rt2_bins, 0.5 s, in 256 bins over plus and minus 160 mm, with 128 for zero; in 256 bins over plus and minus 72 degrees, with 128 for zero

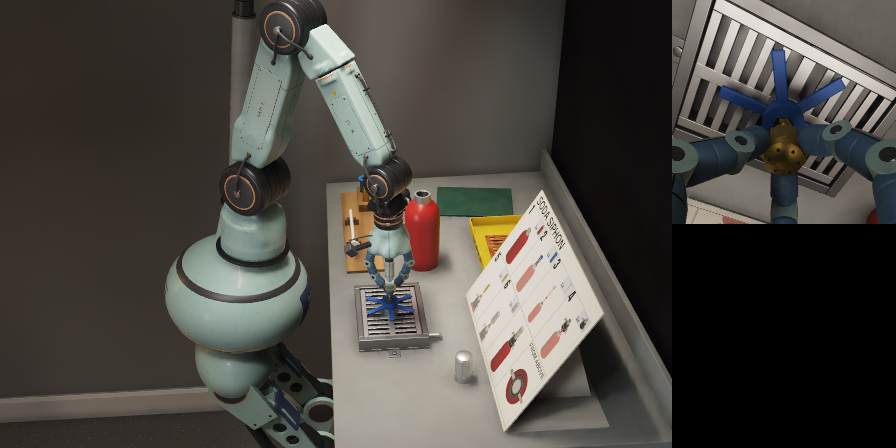R 253 -160 100, 0 0 -100, 6 100 0, 20, tips 0 -18 146, 16 9 145, -15 9 145. Base. Camera 169 -1586 1124, -1 85 -52, 100 -1 -5

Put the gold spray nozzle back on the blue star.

0 128 129 120 128 128 128 246 128 128 128 128 128 128 128 128 128 128 128 128
